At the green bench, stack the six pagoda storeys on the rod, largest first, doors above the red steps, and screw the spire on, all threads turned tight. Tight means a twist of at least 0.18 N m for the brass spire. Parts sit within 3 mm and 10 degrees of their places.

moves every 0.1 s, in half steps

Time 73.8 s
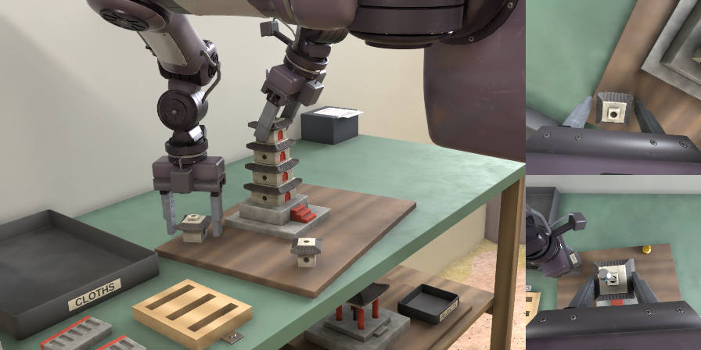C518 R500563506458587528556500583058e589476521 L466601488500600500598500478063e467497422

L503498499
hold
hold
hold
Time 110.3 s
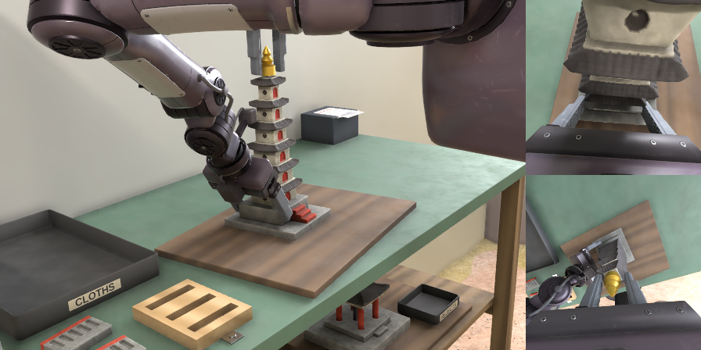C518 R500537506500600500586500551036e576457502 L495597499532582548583499445091e458502402

R503500499500520500500
hold
hold
hold
hold
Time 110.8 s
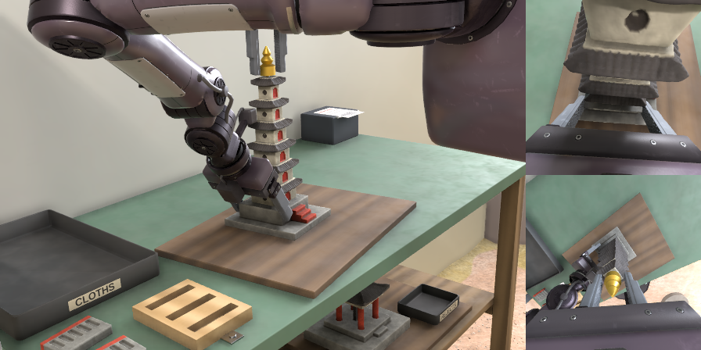C518 R500537506500600500590500544036e576458502 L495597499532582548583499445091e458502402

R503498499500454500500
R503498499500408500500e500482480
R505500498500392500500
R505498498500390500500
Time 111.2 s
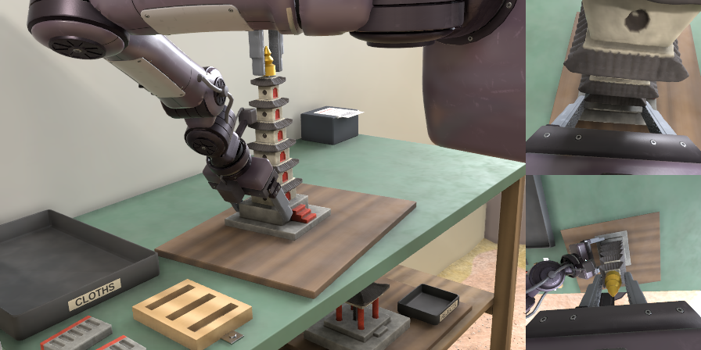C518 R500537506500600500554500584036e576454499 L495597499532582548583499445091e458502402

R504498500499392502500e499480478
R504500500499392502500
R503498499500390500500
R503498499502392501500
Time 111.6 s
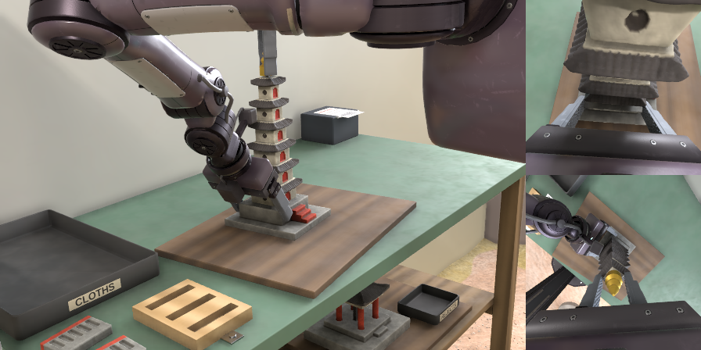C518 R500537506500600499474501596036e577450494 L495597499532582548583499445091e458502401

R503498499502392501500
R504500500500392500500e495496491
R504498500500392500500e493506501
R504498502500390500500e493506501
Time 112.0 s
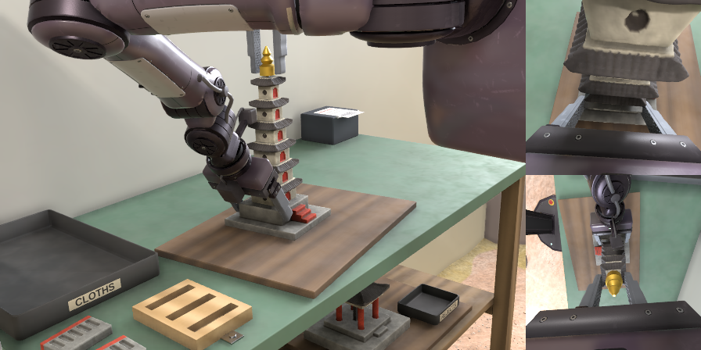C518 R500537506500600500416500555036e577447492 L495597499532582548583499445091e458502402

R503500499500390500500e494504499
R503498499500392500500e495502498
R505500498500392500500e495502498
R504498500500390500500e496504500
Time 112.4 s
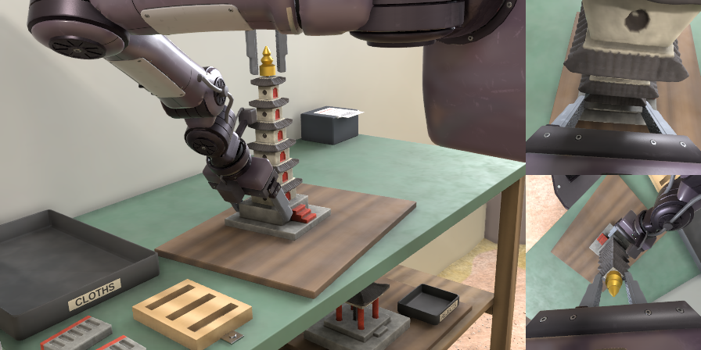C518 R500537506501600500406501465036e577447492 L495597499532582548583499445091e458502402

R503498499500390500500e494504499
R503498499500392500500e495504498
R504500500500392500500e496504500
R504500500500392500500e495506502
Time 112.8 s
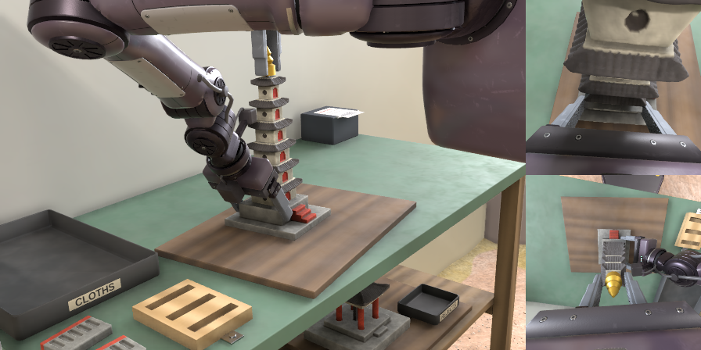C518 R500537506501600500463501407036e577447491 L495597499532582548583499445091e458502402

R503498499499390502500e496504500
R503498499500390500500e496504500
R504498500500390500500e495502498
R503500499500392500500e495502498
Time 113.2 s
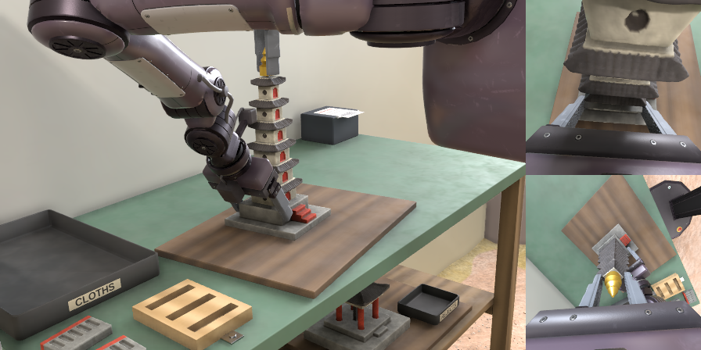C518 R500537506500600500544500410036e577447491 L495597499532582548583499445091e458502402

R503498499500392500500e493506501
R503498499500390500485e494504499
R504498500500392500500e495502498
R504498500500400500500
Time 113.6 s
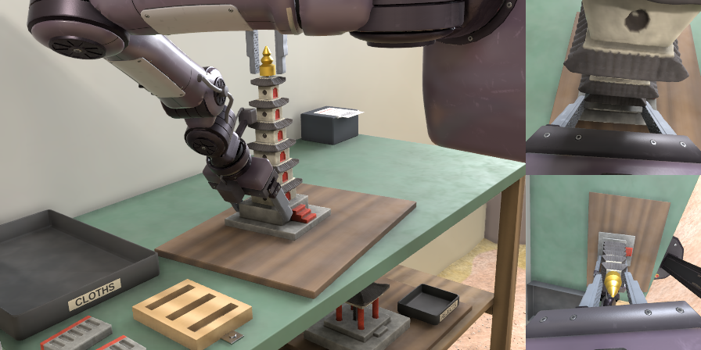C518 R500537506500600500596500472036e577446491 L495597499532582548583499445091e458502402

R503498499500436500500
R503500499500484500500
R505500498500544500500
R505500498500588500500
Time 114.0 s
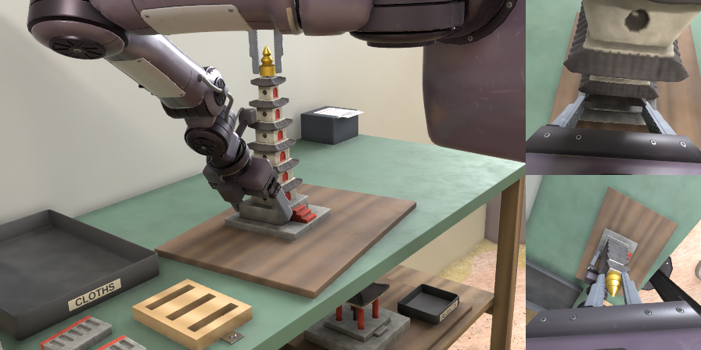C518 R500537506500600501599500485026e577446490 L496597499532582548583499445091e458502402

R505500498499606502493
R504500500499610502500
R504500500500610500504
R504500500500610500500
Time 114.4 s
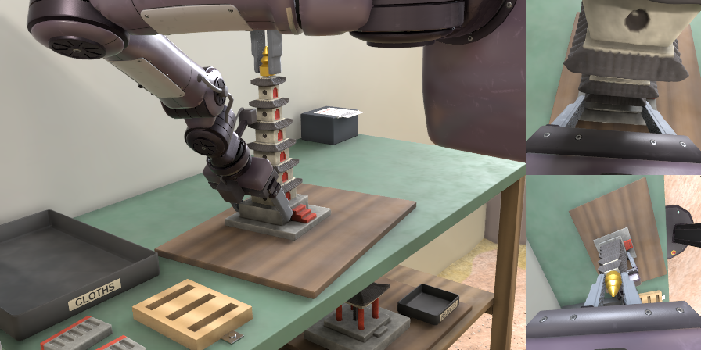C518 R500537506500600501557500418026e577451496 L496597499532582548583499445091e458502402

R504500500499610502500
R504500500499610502500
R504500500500610500500e490516507
R504500500500608500500e493504497
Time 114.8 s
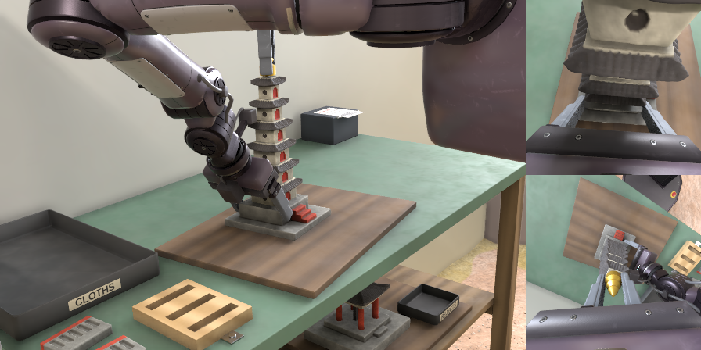C518 R500537506500600500477500403026e576455500 L496597499532582548583499445091e458502401

R504500500500608500500e494500495
R504500500500610500500e493502497
R504500500500610500500e494504499
R504500500500608500500e494506499
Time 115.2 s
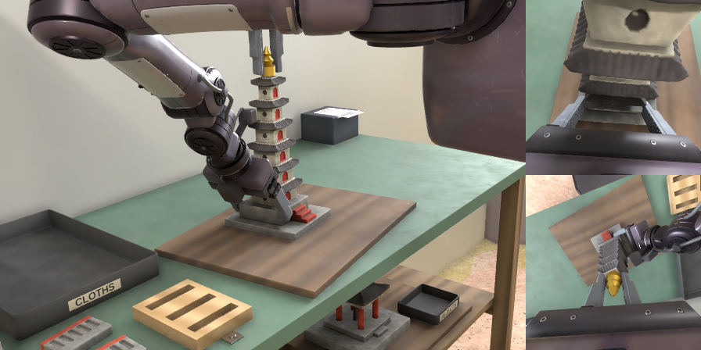C518 R500537506500600500413500451026e576455500 L496597499532582548583499445091e458502402

R504500500500610500500e495504498
R504500500500610500500e496506500
R504500500500608500500e495508502
R504500500500610500500e496504500
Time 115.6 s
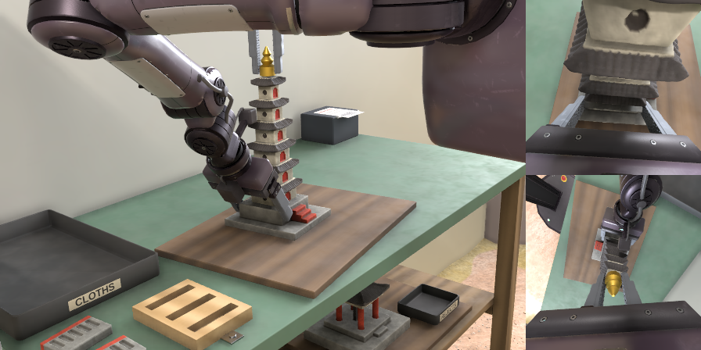C518 R500537506500600500405500532026e576455500 L496597499532582548583499445091e458502402

R504500500500610500500e496502498
R504500500500608500500e496504498
R504500500500608500500e496506500
R504500500500610500500e496502498
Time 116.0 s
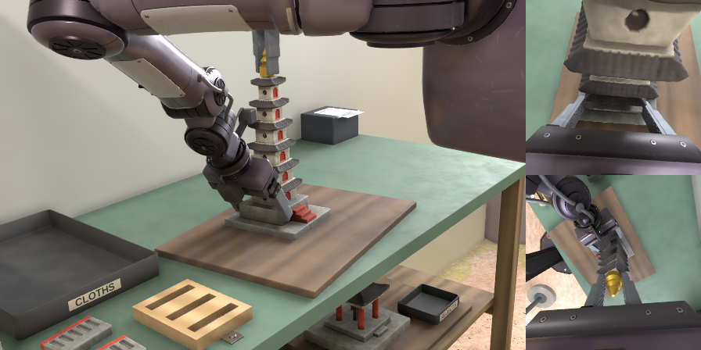C518 R500537506500600500460500592026e576455500 L496597499532582548583499445091e458502402

R504500500500610500500e496502498
R504500500500608500500e496504500
R504500500500608500500e496506500
R504500500500608500510
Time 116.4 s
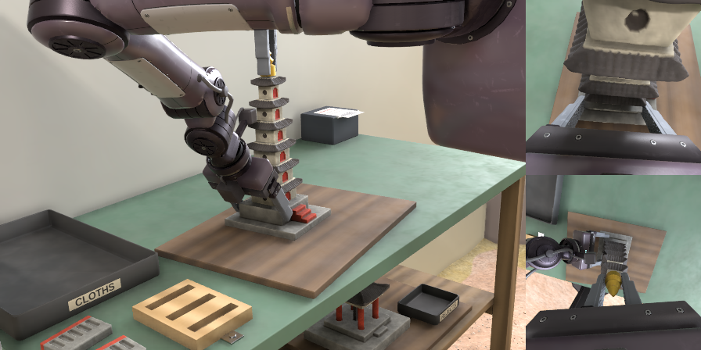C518 R500537506500600500541500591026e576455500 L496597499532582548583499445091e458502402

R504500500500610500500e495514506
R505500498500602500500
R505500498500562500500
R504500500500522500500
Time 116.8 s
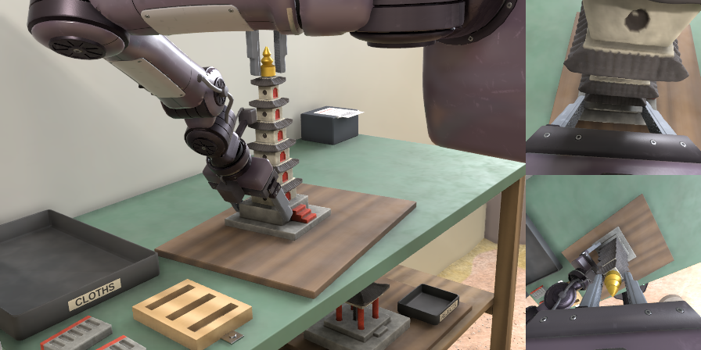C518 R500537506500600500589500545036e576458502 L496597499532582548583499445091e458502401

hold
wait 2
R503498499
hold
hold
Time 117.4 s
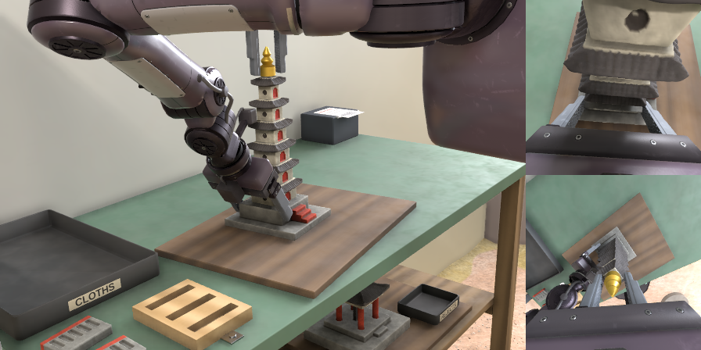C518 R500537506500600500590500543036e576458502 L496597499532582548583499445091e458502401

R503498499500454500500e499490488
R503498499500406500500
R505498498500392500500
R504500500499392502500e500480480
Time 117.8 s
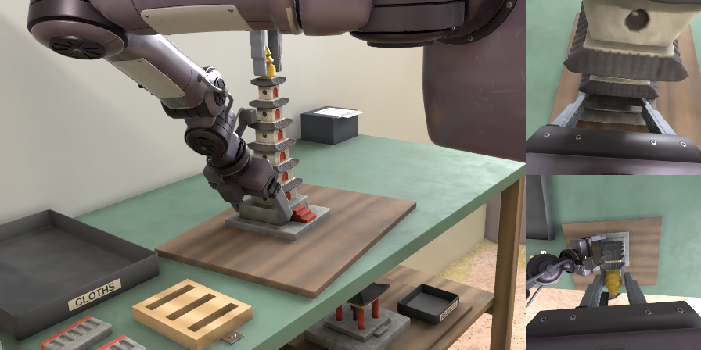C518 R500537506500600500545500589036e576455500 L496597499532582548583499445091e458502402

R504500500499390502500
R504498500500390500500
R503498499500392500500e495480472
R503498499500392500500
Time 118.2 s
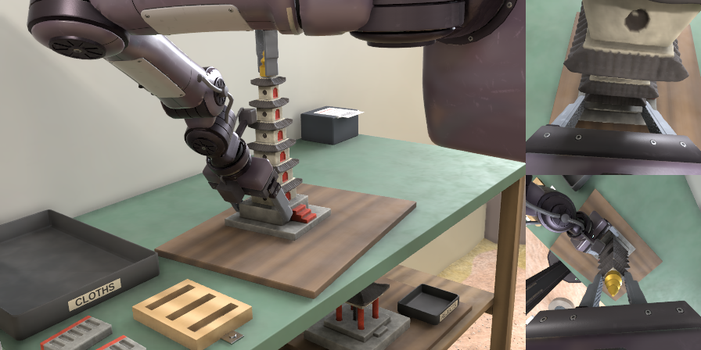C518 R500537506500600499464501593036e577449494 L496597499532582548583499445091e458502402

R504498500502392501500e497490483
R504500500499392502500e495500496
R503500499499390502500e494504499
R503498499500390500500e494504499
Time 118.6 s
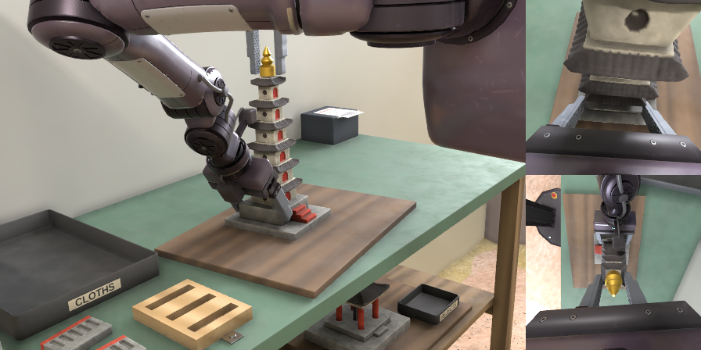C518 R500537506500600500407500536036e577447492 L496597499532582548583499445091e458502402

R503498499500392500500e493506501
R503498499500392500500e495504498
R504500500502390501500e495504498
R504500500502390501500e496502498
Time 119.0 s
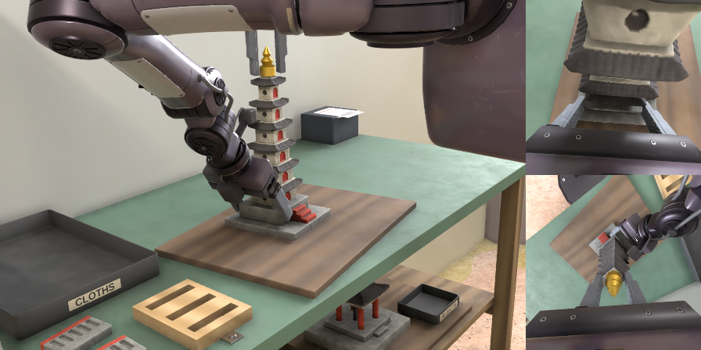C518 R500537506500600500411501455036e577447492 L496597499532582548583499445091e458502402

R504498500500392500500e495502498
R504498500500392500500e494504499
R503498499500390500500e495506502
R503500499500390500500e494504499
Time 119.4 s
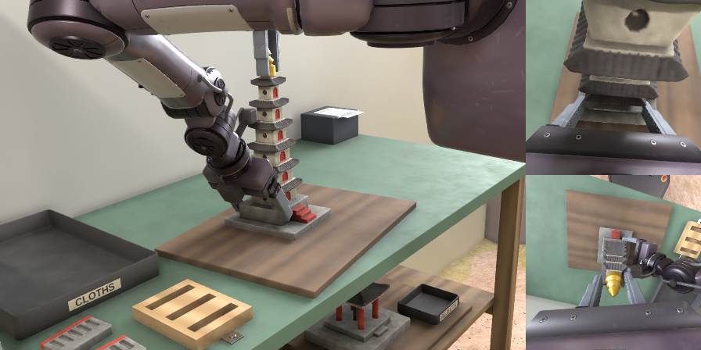C518 R500537506500600500473501404036e577447492 L496597499532582548583499445091e458502402

R503500499500392500500e496504500
R504498500500392500500e495502498
R504498500500390500500e496502498
R503498499500390500500e495504502
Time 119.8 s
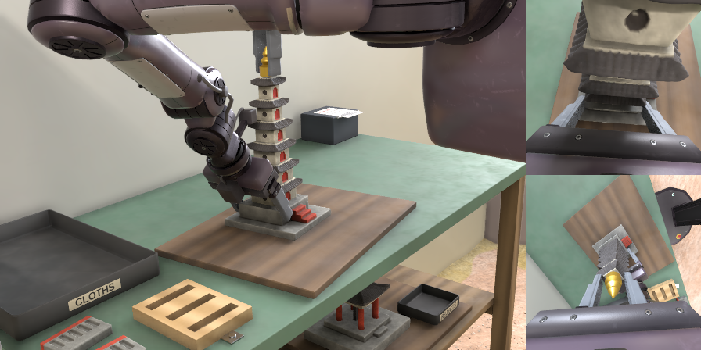C518 R500537506500600501553501415036e577447491 L496597499532582548583499445091e458502402

R503498499500392500500e494504499
R504498500500392500486e494504499
R505500498500390500500e496506500
R503498499500398500500
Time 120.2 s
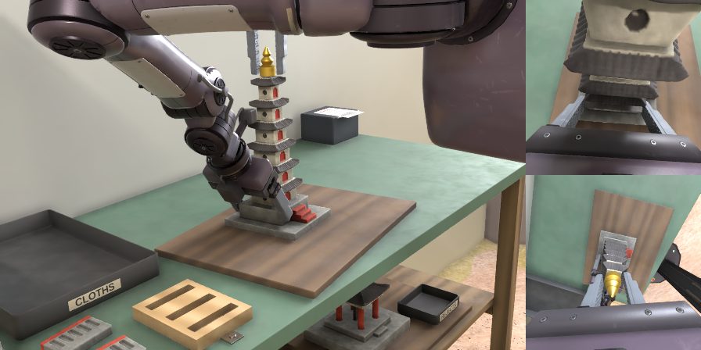C518 R500537506500600500598501482027e577447491 L496597499532582548583499445091e458502402

R503498499500436500500
R504498500500478500492
hold
hold
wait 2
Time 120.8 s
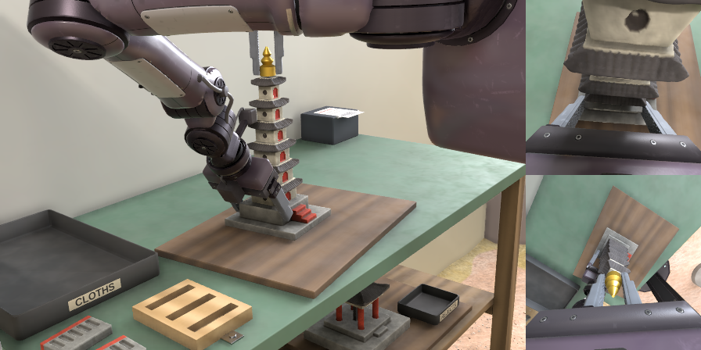C518 R500537506500600500600500500026e578446490 L496597499532582548583499445091e458502402

R504498500500546500500
R504498500500594500500
R504498500500608500500
R504498500500608500500
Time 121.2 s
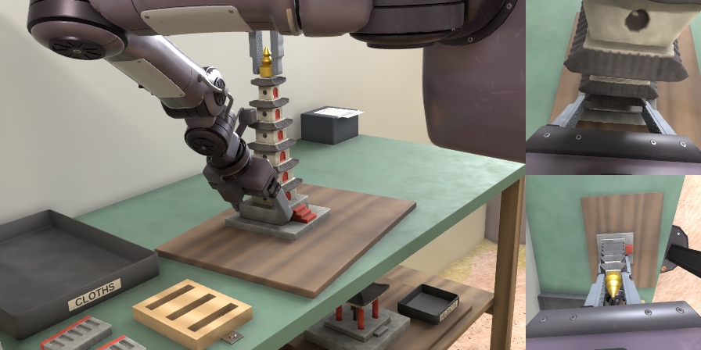C518 R500537506500600501579500439026e577449493 L496597499532582548583499445091e458502401

R504498500500608500500
R504498500499610502500
R504498500499610502500
R504498500500604500500
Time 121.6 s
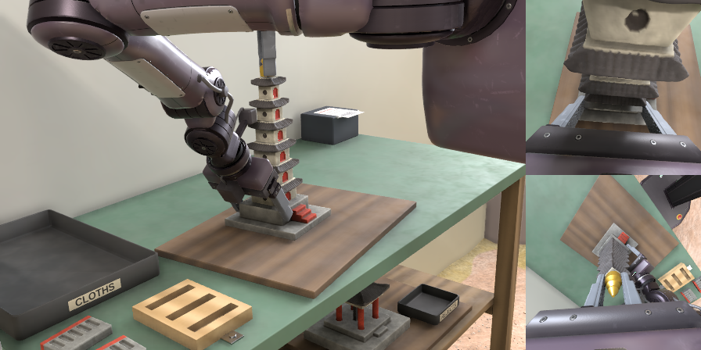C518 R500537506500600500508500400026e576454499 L496597499532582548583499445091e458502401

R504498500500578500500e492510503
R504498500500550500500
R504498500500538500500
R504498500500536500500e495502498
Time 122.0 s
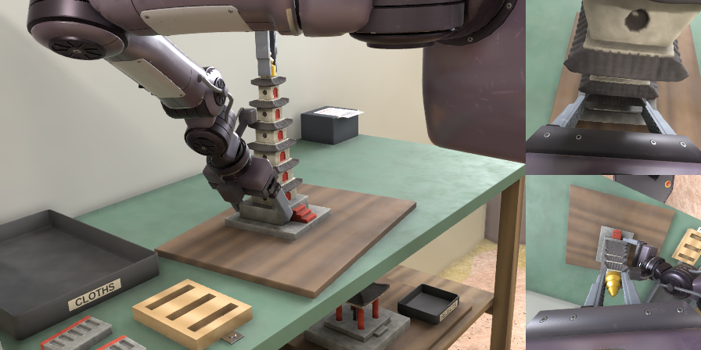C518 R500537506500600500468500405026e576456500 L496597499532582548583499445091e458502402

R504498500500536500500e494496493
R504498500500540500500
R504498500500566500500e495502498
R504498500500588500500e495500496
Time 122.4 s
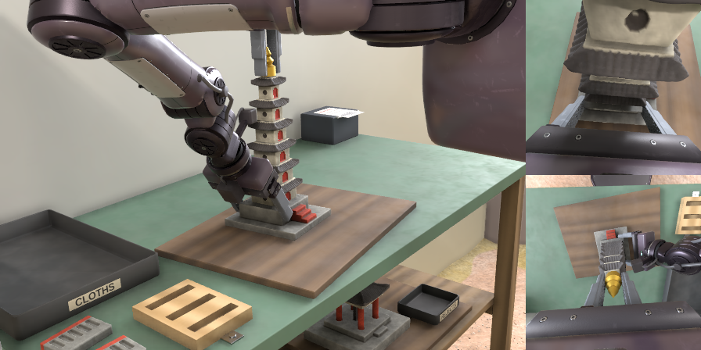C518 R500537506500600500432500427026e576455500 L496597499532582548583499445091e458502402

R504498500500574500500e495502496
R504498500500550500500
R504498500500540500500
R504498500500536500500e495500496
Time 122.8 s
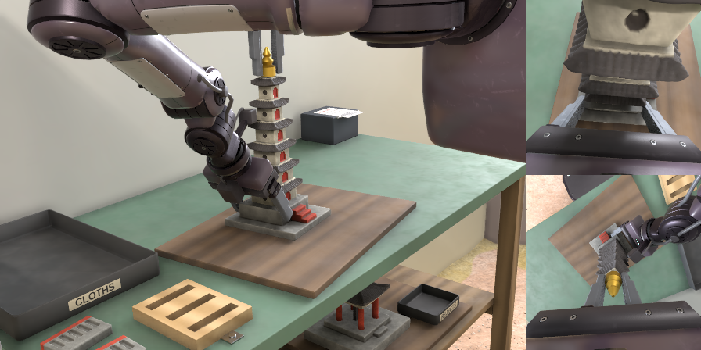C518 R500537506500600500409500460026e576456500 L496597499532582548583499445091e458502402

R504498500500536500500
R504498500500540500500e495502498
R504498500500566500500e495500496
R504498500500594500500e495500496
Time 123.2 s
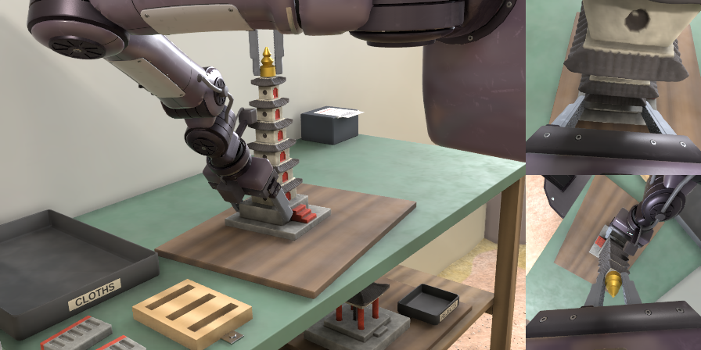C518 R500537506500600500400500502026e576455500 L496597499532582548583499445091e458502402

R504498500500606500500e496504498
R504498500500608500500e496506500
R504498500500610500500e496506500
R504498500500610500500e496506500
